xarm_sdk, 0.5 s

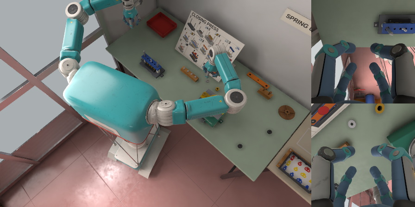R 469 -370 170, 0 0 -100, -99 15 0, 38, tips 0 -26 123, 26 0 123, 0 26 123, -26 0 123. L 523 186 304, 0 0 -100, 43 -90 0, 36, tips 0 25 123, 25 0 123, 0 -25 123, -24 0 123. Base. Camera -244 -427 1258, 33 23 -92, 45 -89 -6
right.set_servo_cartesian([468.9, -370.0, 170.3, -179.8, 0.2, -98.8])
right.set_gripper_position(257)
right.move_thumb(0.0, -26.0, 123.4)
right.move_index(25.7, 0.0, 123.0)
right.move_middle(0.0, 25.5, 123.2)
right.move_ring(-25.8, 0.0, 123.2)
left.set_servo_cartesian([522.6, 186.5, 304.5, -179.8, 0.1, 25.6])
left.set_gripper_position(243)
left.move_thumb(0.0, 24.6, 123.2)
left.move_index(24.8, 0.0, 123.4)
left.move_middle(0.0, -24.9, 123.2)
left.move_ring(-24.5, 0.0, 123.3)
base.move(0.0, 0.0, 0.0)

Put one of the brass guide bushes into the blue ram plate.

right.set_servo_cartesian([472.3, -441.0, 78.8, -179.6, 0.2, -107.8])
right.set_gripper_position(256)
right.move_thumb(0.0, -26.3, 123.5)
right.move_index(26.0, 0.0, 123.1)
right.move_middle(0.0, 25.5, 123.3)
right.move_ring(-25.7, 0.0, 123.3)
left.set_servo_cartesian([522.6, 186.5, 303.9, -179.7, 0.1, 25.6])
left.set_gripper_position(244)
left.move_thumb(0.0, 24.8, 123.5)
left.move_index(24.9, 0.0, 123.7)
left.move_middle(0.0, -25.1, 123.5)
left.move_ring(-25.1, 0.0, 123.5)
base.move(-0.1, 0.0, 0.0)
